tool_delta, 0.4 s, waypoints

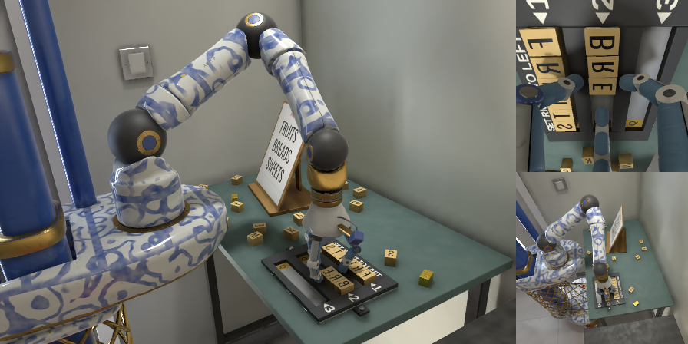R 100 490 700, -3 100 2, -100 -3 5, 47, tips 0 -33 147, 27 16 147, -25 15 147. Base. Camera 523, -3 36 93, 100 8 0

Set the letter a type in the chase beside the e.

R488497477500500487496t500503500i498499500m500500500
